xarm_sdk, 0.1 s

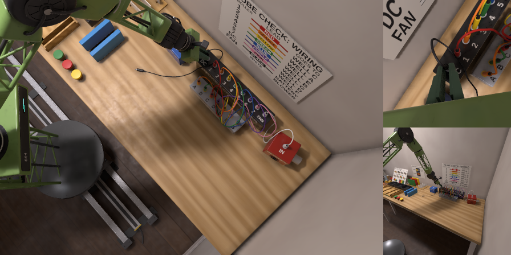R 923 236 105, 58 -10 -81, -17 -99 0, 10. Camera 826 -223 1188, -1 17 -99, 99 -14 -3
arm.set_servo_cartesian([923.1, 236.4, 104.7, -179.9, -36.3, -9.6])
arm.set_gripper_position(82)

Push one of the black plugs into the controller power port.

arm.set_servo_cartesian([923.0, 236.3, 95.0, -179.9, -36.3, -9.6])
arm.set_gripper_position(0)
